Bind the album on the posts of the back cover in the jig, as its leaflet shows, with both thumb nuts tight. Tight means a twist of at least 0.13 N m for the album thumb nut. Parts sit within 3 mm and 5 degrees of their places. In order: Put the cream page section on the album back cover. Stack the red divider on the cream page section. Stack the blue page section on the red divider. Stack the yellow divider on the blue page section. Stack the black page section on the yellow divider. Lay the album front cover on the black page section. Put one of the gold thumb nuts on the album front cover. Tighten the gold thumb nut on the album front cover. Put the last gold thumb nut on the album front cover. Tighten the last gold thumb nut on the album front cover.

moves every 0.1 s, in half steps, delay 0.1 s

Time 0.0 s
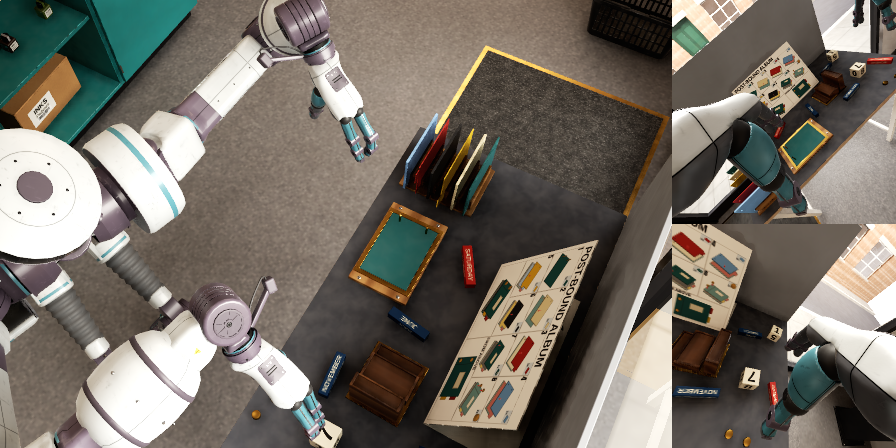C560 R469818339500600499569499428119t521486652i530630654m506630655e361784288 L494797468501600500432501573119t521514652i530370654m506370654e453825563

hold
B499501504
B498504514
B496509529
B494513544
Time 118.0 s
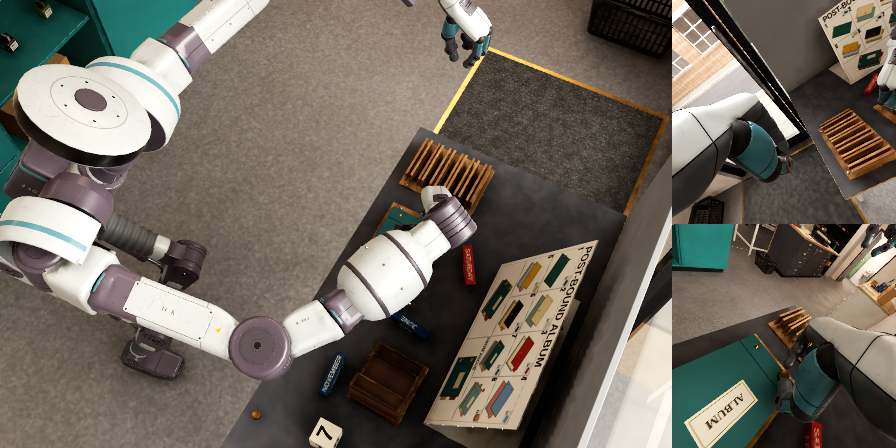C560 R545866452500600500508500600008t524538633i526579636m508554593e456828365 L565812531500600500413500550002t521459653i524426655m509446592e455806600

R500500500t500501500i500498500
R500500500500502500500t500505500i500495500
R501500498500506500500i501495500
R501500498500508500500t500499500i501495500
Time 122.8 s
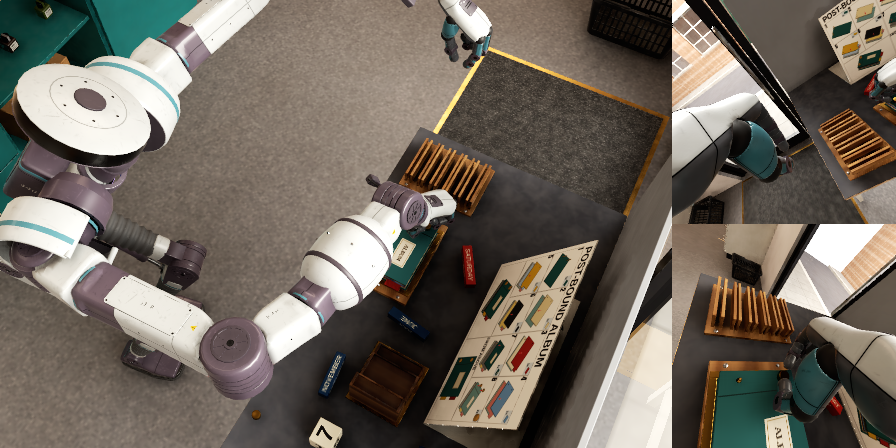C560 R544866451500600498580501560009t524537633i526579636m508554592e448809351 L565813531500600500413500550002t521459653i524426655m509446592e455806600

R503502503504430501500e517590514
R502502504503426503500e525604535
R500506503502420504500
R500500503502418504500
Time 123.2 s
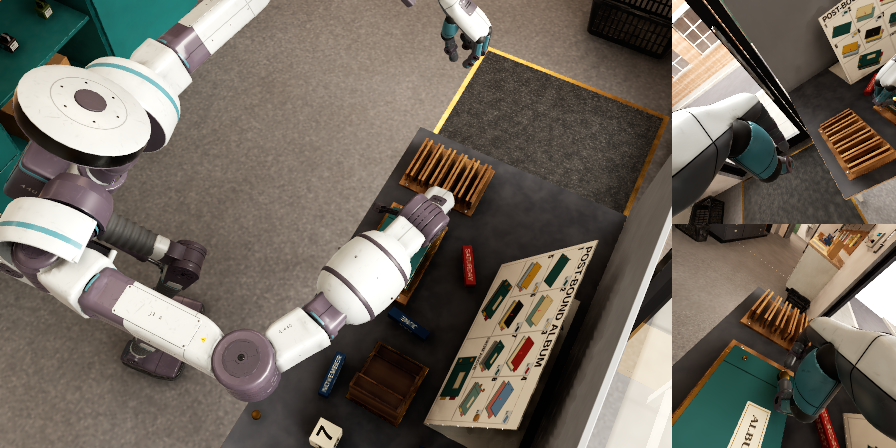C560 R545866452501600499540500592009t524537633i526579636m508554593e452826358 L565813531500600500413500550002t521459653i524426655m509446592e456806600

R499500504502444501500
hold
R498500499500496503500
hold
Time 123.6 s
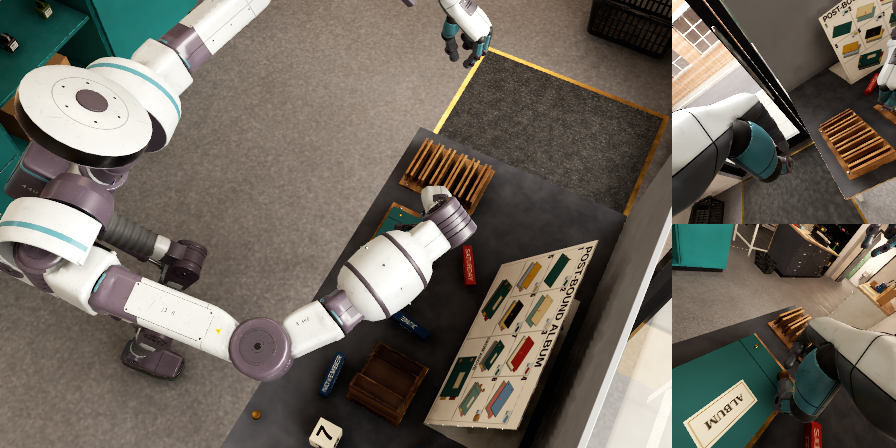C560 R545866452501600500509500600009t524537633i526579636m508554593e456829364 L565813531500600500413500550002t521459653i524426655m509446592e456806600

hold
R500500500499504502500t500501500i500498500
R500500500497506500500t500505500i500495500
R501500498498508499500i500495500
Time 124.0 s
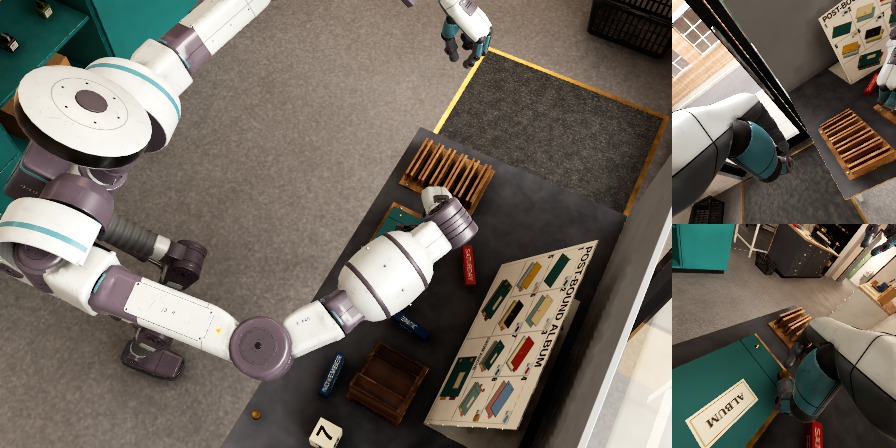C560 R545866452499600500510500599008t524538633i526578636m508554593e455828364 L565813531500600500413500550002t521459653i524426655m509446592e456806600

R501500498500510500500t500501500i501495500
R501500498500518500500t501498500i501494500
R500500500500528500500t500500499i500498499e485486471
R500500497500548500500t500504498i500498498m500500498e477466454
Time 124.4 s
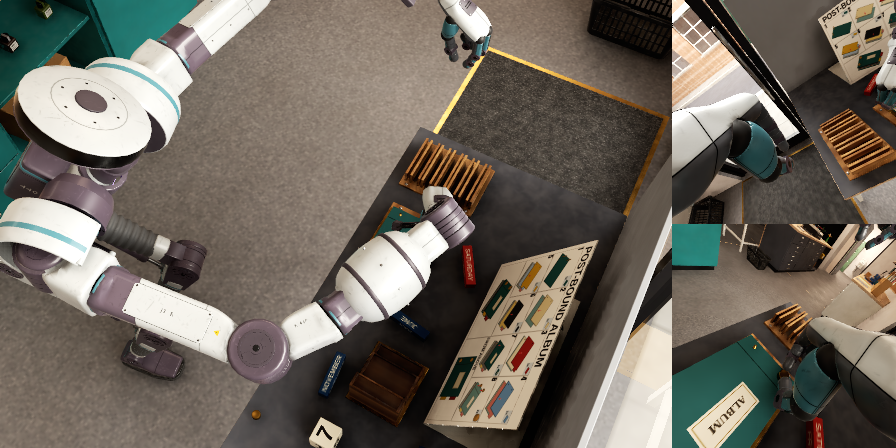C560 R545866452499600499520501598004t524539634i527572636m508554593e454827361 L565813531500600500413500550002t521459653i524426655m509446592e455806600

R500500494498568499500m500500496
R497502495500578497500t501506498i501498499
R498500496501578498500i501496499m500500496e474450459
R497500497501574498500m500500496
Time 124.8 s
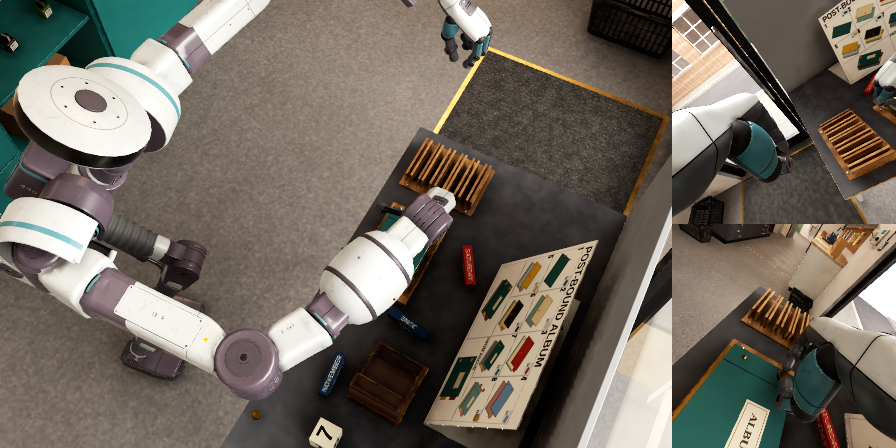C560 R545866451499600499563501578003t523541633i527573635m509555589e449817352 L565812531500600500413500550002t521459653i524426655m509446592e456806600

R497502497498574499500t502505498i501494498m500500496e492480491
R497502497498578499500t502506498m500500497
R498502499498582499500m500500497
R497502500497586497500t502507498i500493497
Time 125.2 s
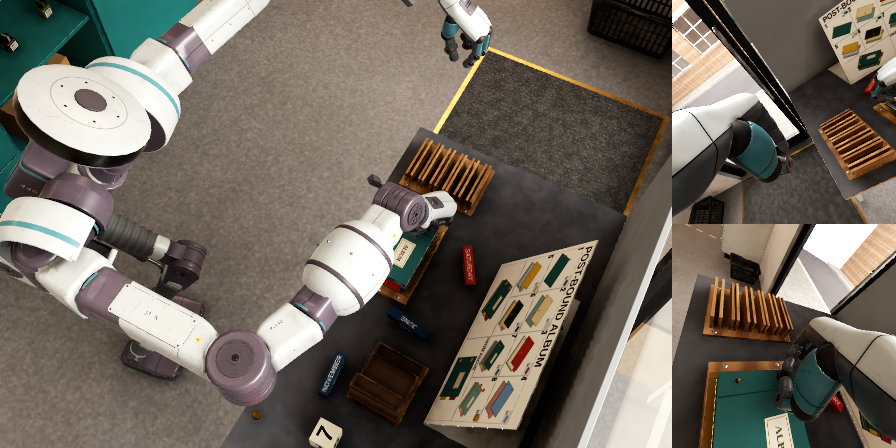C560 R544866450499600500594501534002t523541633i528572636m509555584e449813352 L565812531500600500413500550002t521459653i524426655m509446592e455806600

R496502502497592497500t502508497i501493496m500501497e524468549
R496502502498598499500
R496502502497602500500e538476585
R495502503496602502500t503509496i501492496m500500498
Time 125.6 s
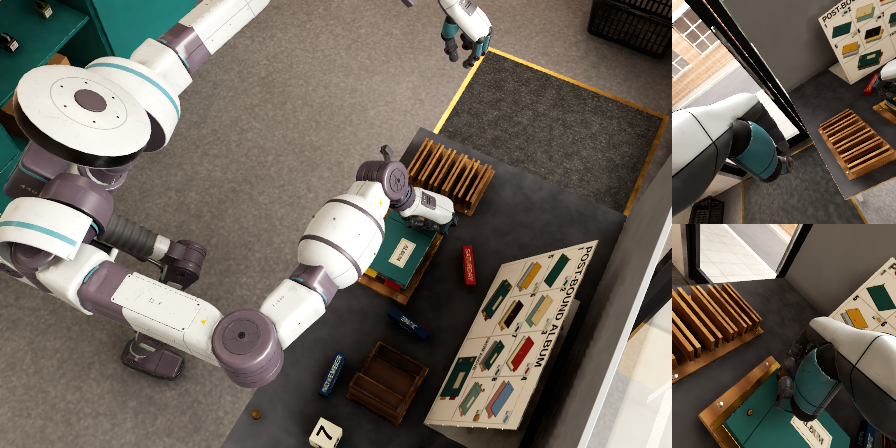C560 R544866450500600502595501469003t523541633i527572635m509556581e454808364 L565813531500600500413500550002t521459653i524426655m509446592e455806600

R496502505494604500500
R496502505494604500500e536480615
R496502505496604502500e528450624
R496500505496604502500e523468620
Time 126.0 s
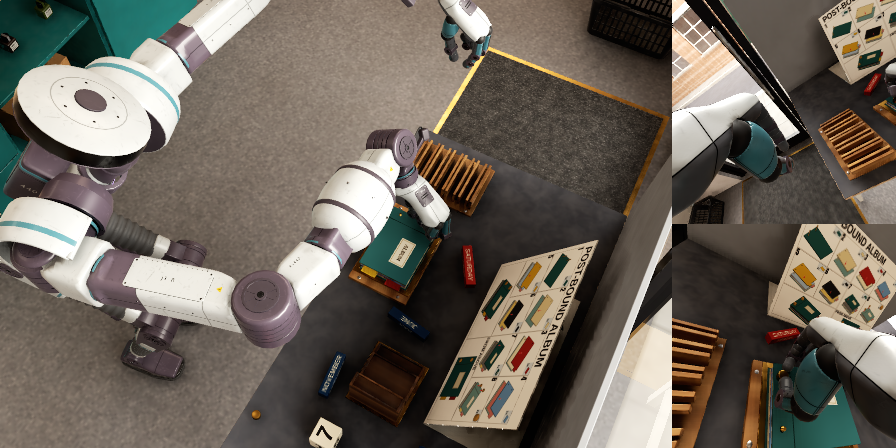C560 R543866450500600501549501413003t523541633i527572635m509556579e461803385 L565813531500600500413500550002t521459653i524426655m509446592e456806600

R498500506496602502500e520500612
R499500504496572502500
hold
R499500502499506502500e501496514
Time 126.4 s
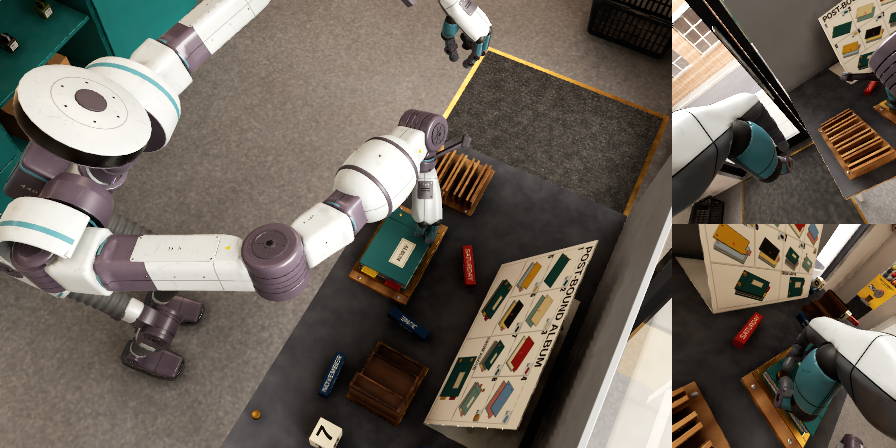C560 R542866451500600500492500400003t523541633i527572635m509555579e463804400 L565813531500600500413500550002t521459653i524426655m509446592e455806600

hold
hold
R500500500500490500500t502508497i501494497
R500500500500480500500t501503499i501497499
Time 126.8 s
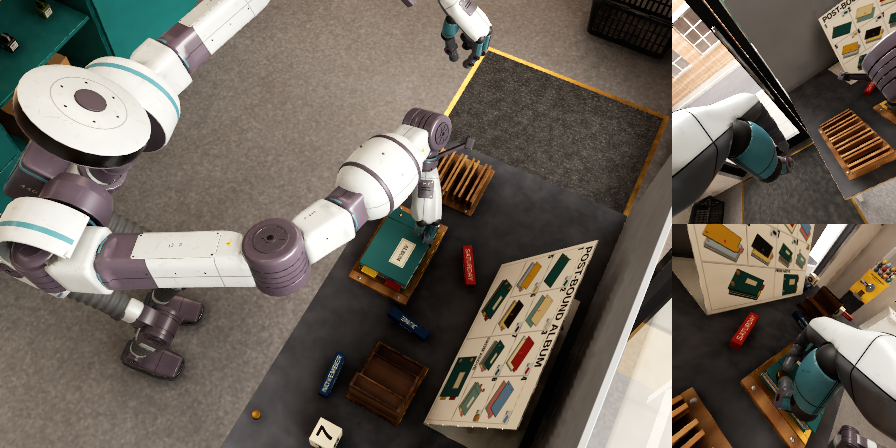C560 R542866451500600500492500400003t524541633i527572635m509555579e463803400 L565813531500600500413500550002t521459653i524426655m509446592e455806600

R501502498500470500500t500499500i500499500
R501500498500458500500i500501500e492474467
R504500498500430500500t500499500e480446446
R504500498502402501500t500498500i500501500
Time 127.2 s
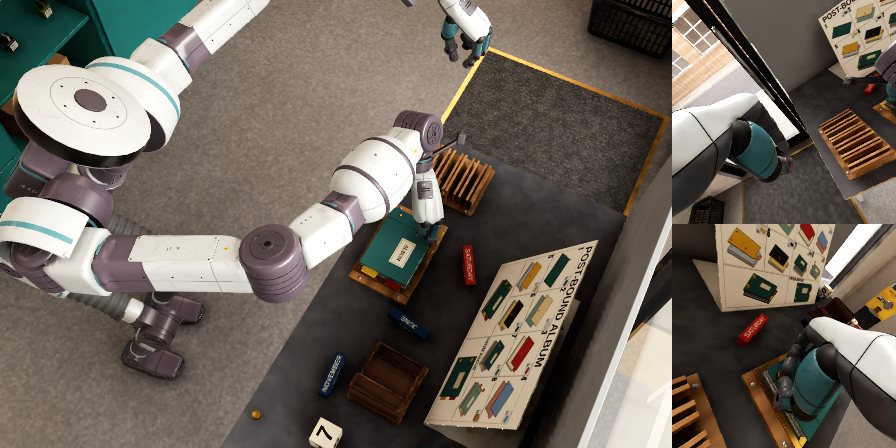C560 R543866451500600499518499402004t524540634i527573636m509555579e461797393 L565813531500600500413500550002t521459653i524426655m509446592e455806600

R503500497502388501500t500497500i500502500
R502500494503384500500t500496500i500504499
R504500495504384498500t500498500e457502376
R505500497506386500500i499503500m500499503
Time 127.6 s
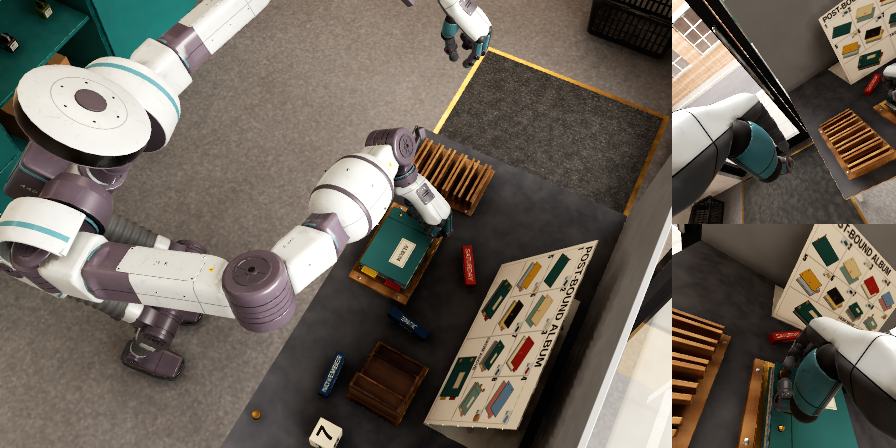C560 R543866450499600498583500444009t524537633i527577635m509555579e454794370 L565813531500600500413500550002t521459653i524426655m509446592e455806600

R506498500504394501500t500501500m500500507e463528405
R504502498504404501500m500500507e470534421
R504500501506412500500m500500508
R506498500506420500500m500499506
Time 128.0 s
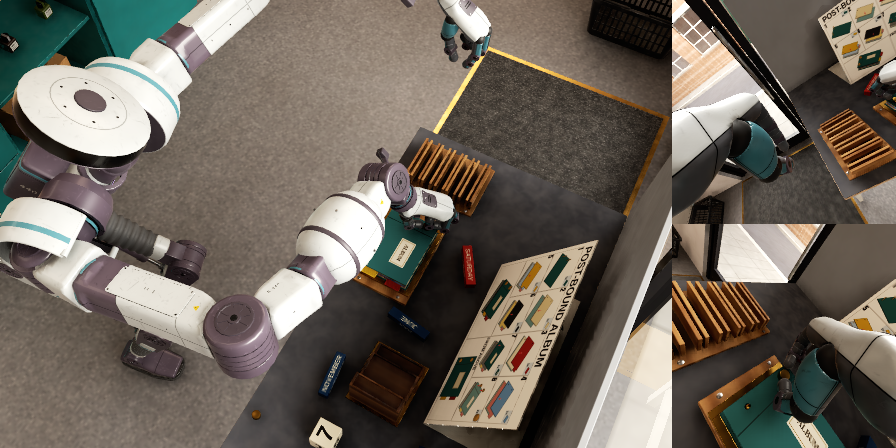C560 R544866451499600498599501514009t524537633i526579635m509555586e448799355 L565813531500600500413500550002t521459653i524426655m509446592e455806600

R503500500506426500500m500499505e491546468
R503500500504428501500m500500503
R503500503504428501500
R503502503503430503500e512580505
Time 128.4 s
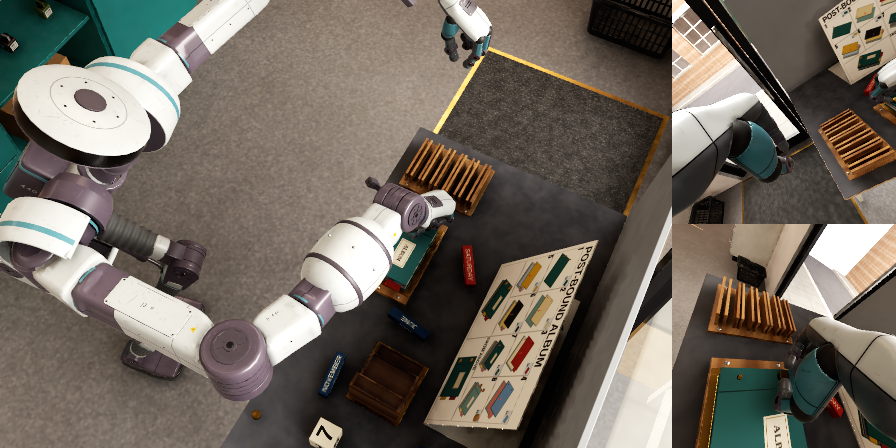C560 R544866451500600498578501563009t524537633i526579635m509554592e448809351 L565812531500600500413500550002t521459653i524426655m509446592e455806600

R503502503503430503500e520598523
R502502504503424503500e531614547
R500502503503416503500e535596570
R499506502502424504500
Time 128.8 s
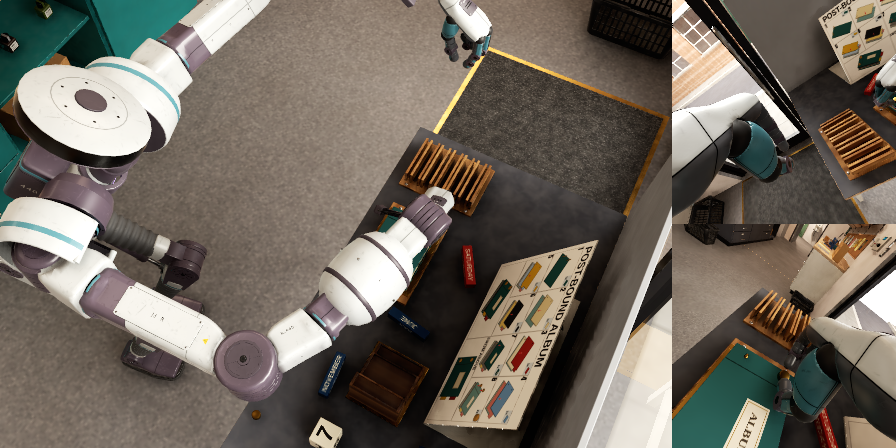C560 R545865452501600500535500594009t524537633i526579635m509554593e453829359 L565813531500600500413500550002t521459653i524426655m509446592e455806600

R500502503500456503500
hold
hold
hold
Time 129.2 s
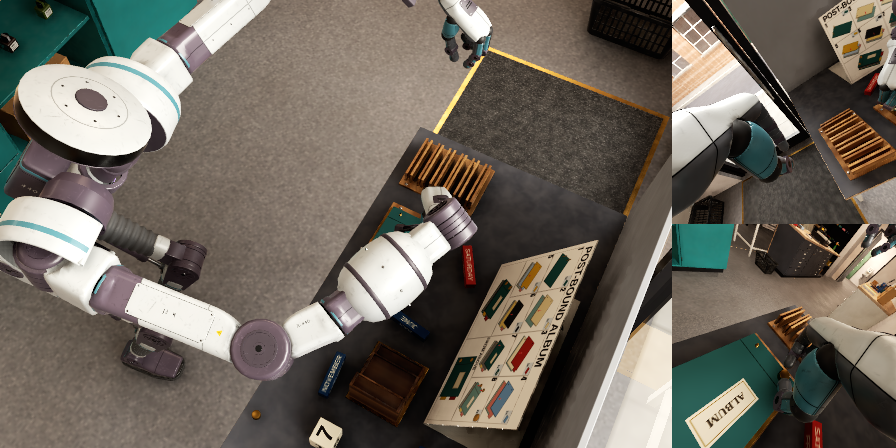C560 R545866452500600500509500600009t524537633i526579635m509554593e455831365 L565813531500600500413500550002t521459653i524426655m509446592e455806600

hold
R502500501500502500500t500501500i500499500
R502500501500506500500t500504500i500495500
R502500501500508500500t500505500i501495500
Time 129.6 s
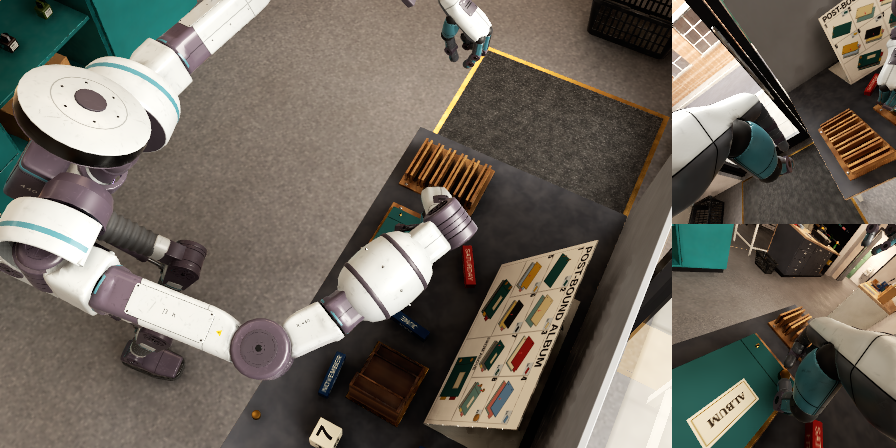C560 R545866452500600500510500600008t524538633i526578635m509554593e455831365 L565813531500600500413500550002t521459653i524426655m509446592e455806600

R500500500500510500500t500501500i501495500
R500500500500516500500t500498500i500495500
R500502500500528500500i500498500
R500502497500550500500t501503498i501498498m500500499e480488456
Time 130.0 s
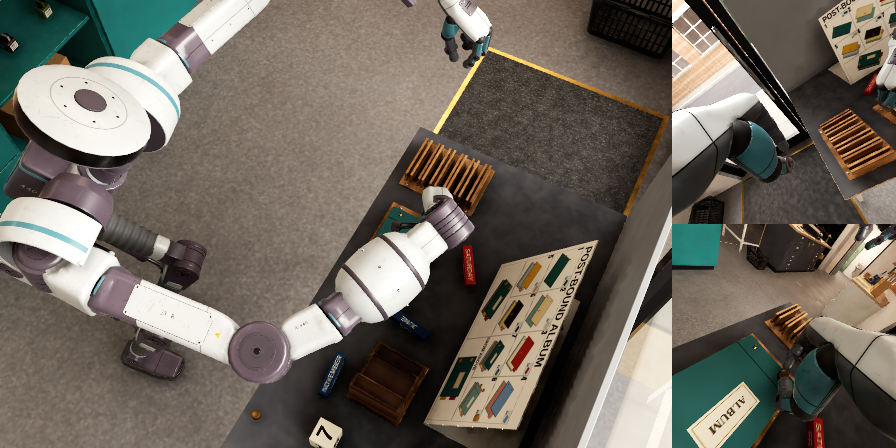C560 R545866452500600500520500598004t524538634i527572636m509554593e454831362 L565813531500600500413500550002t521459653i524426655m509446592e455806600

R500500494498568499500t501505498m500500497
R498498496498578499500t501506498i500498499m500500496
R497500497501578498500m500500496
R498502499501578498500i500496499m500500497
